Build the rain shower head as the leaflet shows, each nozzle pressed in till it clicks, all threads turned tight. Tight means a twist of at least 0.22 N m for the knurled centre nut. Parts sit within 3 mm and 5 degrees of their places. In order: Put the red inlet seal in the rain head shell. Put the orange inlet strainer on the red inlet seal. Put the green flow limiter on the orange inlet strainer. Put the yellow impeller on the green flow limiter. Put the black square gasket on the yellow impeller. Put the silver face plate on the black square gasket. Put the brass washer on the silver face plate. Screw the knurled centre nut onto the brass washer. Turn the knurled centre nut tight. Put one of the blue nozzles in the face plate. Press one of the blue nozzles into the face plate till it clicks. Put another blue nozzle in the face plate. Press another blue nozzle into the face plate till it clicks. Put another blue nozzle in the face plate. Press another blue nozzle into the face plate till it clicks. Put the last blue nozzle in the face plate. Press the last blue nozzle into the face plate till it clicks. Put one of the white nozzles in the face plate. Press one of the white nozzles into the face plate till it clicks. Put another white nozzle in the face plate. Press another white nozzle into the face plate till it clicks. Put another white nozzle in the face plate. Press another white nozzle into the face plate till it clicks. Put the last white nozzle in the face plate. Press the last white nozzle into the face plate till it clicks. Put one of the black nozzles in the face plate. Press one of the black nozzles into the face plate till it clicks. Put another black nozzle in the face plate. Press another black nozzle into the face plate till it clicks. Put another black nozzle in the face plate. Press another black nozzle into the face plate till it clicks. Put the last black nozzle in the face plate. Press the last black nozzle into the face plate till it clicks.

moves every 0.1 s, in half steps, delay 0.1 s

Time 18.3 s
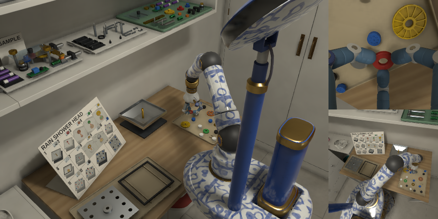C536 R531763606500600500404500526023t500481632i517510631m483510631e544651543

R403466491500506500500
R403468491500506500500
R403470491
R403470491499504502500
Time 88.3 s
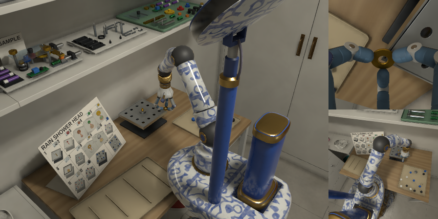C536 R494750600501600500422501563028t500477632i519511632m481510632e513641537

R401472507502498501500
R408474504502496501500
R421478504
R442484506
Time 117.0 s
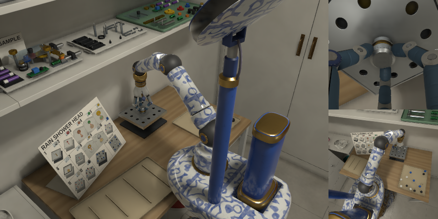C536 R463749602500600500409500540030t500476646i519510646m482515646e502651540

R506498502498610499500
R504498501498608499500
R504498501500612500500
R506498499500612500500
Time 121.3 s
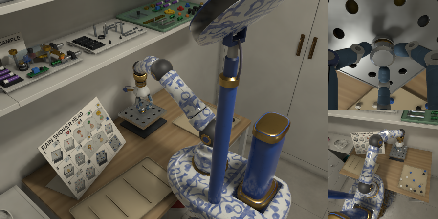C536 R464749602500600500547500588037t500473646i521513646m477515647e493653534

R501498498500394500500e517494511
R500500500500396500500
R500500500500394500500
R501500498500392500500i498497500
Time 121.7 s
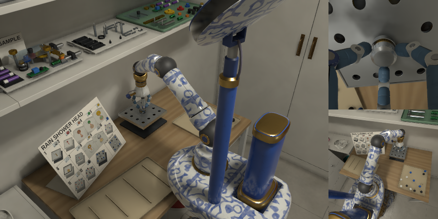C536 R464750602500600500470500595038t500473646i522514646m477515647e497652536

R501498498500394500500i498497500
R500498500500394500500i498496499
R502498501500394500500
R503500500498394499500i497496498
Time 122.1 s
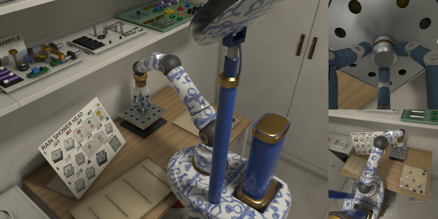C536 R464749602500600500410500544038t500473646i522513647m477515647e502651539

R501500498500394500500
R500500500500394500500
R502498501500394500500
R502500501500394500500
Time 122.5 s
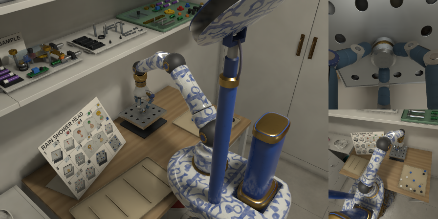C536 R464749602500600500406500466036t500473646i521511646m477515647e506651543

R500500500500396500500
R500500500500396500500i498499499
R500500500502392501500
R501500498502394501500
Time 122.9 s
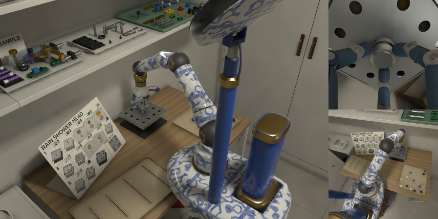C536 R464749602501600500459500409036t500473646i520511645m476515647e511652546

R500498500500394500500
R500500500500398500500
R500500500500416500500i500501501
R500498500500436500500t500502500i503502501m503497499
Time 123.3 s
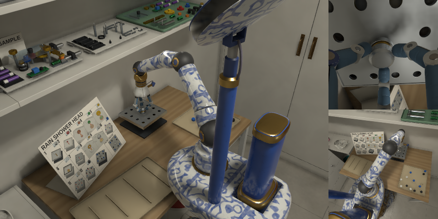C536 R464750602500600500534500406036t500473646i520511645m476515647e516653549

R500500500500468500500t500505500m504496499
R500500500500500500500i502501501m504496500
R500500500500530500500t500502499i499499500m502498499
R501500498500554500500t500506497i492495497m508494496
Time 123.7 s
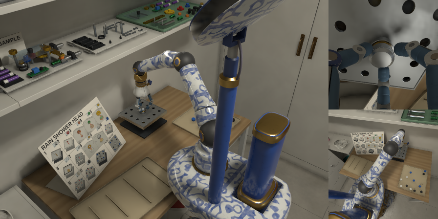C536 R464749602500600500549500413035t500475647i522513646m478514647e517654550

R501500498500580500500t500511495i486492494m514491493
R500500500500600500500t500513494i486492493m515490492
R500498500500608500500t500513495i488493494
R502498501500610500500m514490493e473492482
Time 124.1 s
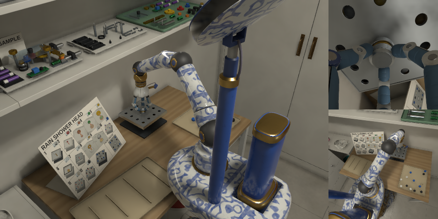C536 R464750602500600500487500401030t500476646i518511645m480513646e514652548

R502498501500608500500
R502498501500608500500m514489493
R502498501500610500500
R503498502500608500500
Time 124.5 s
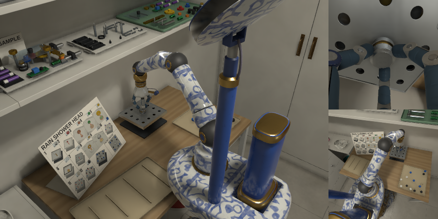C536 R464750602500600500418500442030t500477646i519511645m480514646e509651544

R503498502498608499500
R503500502498610499500t500510496i487491494m513487493
R503500500500610500500
R504498501500610500500
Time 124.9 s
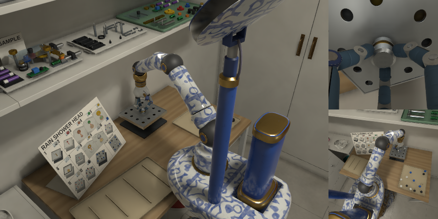C536 R463750602500600500402500521030t500477646i519511645m481514646e504651541

R504500501500608500500
R504500501498608499500
R504500501498610499500i485493493m511487493
R504500501500610500500
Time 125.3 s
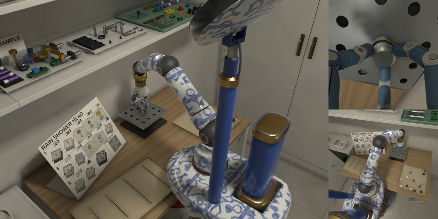C536 R463750602500600499449500586030t500477646i520511646m482514646e500652538

R506500499501610498500
R504500498498608499500
R504500498498610499500
R504500498498610499500
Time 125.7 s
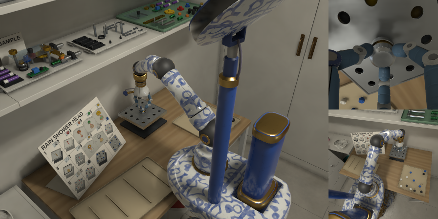C536 R463750602499600500529501596030t500476646i520511645m481513646e495653535

R504500498500610500500e472512481
R504500498500610500500
R502500497498610499500
R501500498498610499500
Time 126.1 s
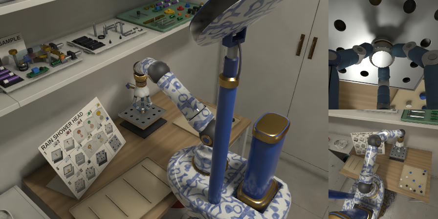C536 R464750602499600500590501543030t500475646i519510645m481512646e490655532

R501500498500608497500
R501500498500610500500
R501500498500610500500
R500500500500606500500t500513495i488493494m512488493
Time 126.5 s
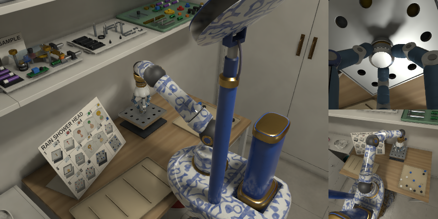C536 R464750602499600500593501463030t500475646i518511645m480512646e485658529

R500500500500588500500
R500500500500566500500
R499500502498536499500
Rt500508497i494495497m508491496
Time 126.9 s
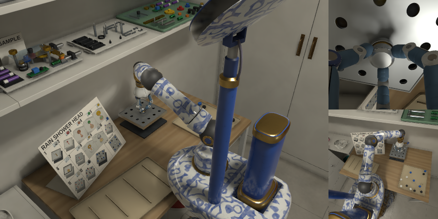C536 R464750602500600500556501417030t500476646i518511645m479512646e482661527

R499500502500502500500t500509496i492494496m510490495
Rt500511496i490493495m512489494
Rt500512495i489491494m514488492
Rt500509497i491493496m510491495
R500500500500500500500t500503499i497498499m504497499
R500500500500502500500t500499500i501500500m499500500
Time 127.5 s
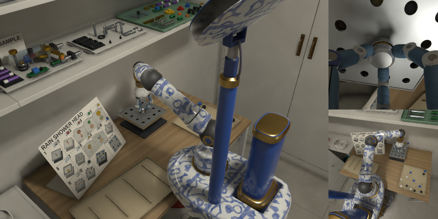C536 R464750602500600500554500416030t500476646i518511645m479512646e482661527

R500500500500496500500t500499500i501501500m499500500
R500500500500480500500t500498500i501501500m498500500
R500500500500444500500i501501500
R500500500500410500500
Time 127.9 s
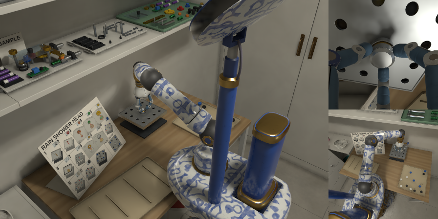C536 R464750602500600500558500419034t500474646i520513646m477513647e482661527

R502498501500394500500
R500498500500392500500i501500500
R500498500502392501500i502500500e514486508
R500500500502392501500
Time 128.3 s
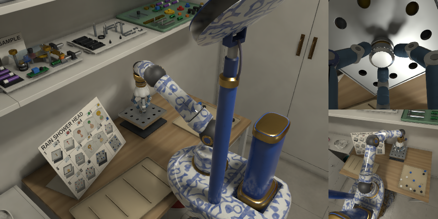C536 R464750602500600500598500479036t500473646i521513646m477513647e486658530

R501500498500390500500
R500500500500392500500
R500500500500392500500m499501500
R500498500500392500500
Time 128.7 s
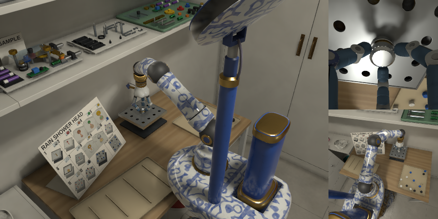C536 R464750602500600500582500558037t500473646i522513646m477513647e490655532

R500498500500394500500
R500500500500392500500
R501500498500390500500
R503498500500392500500
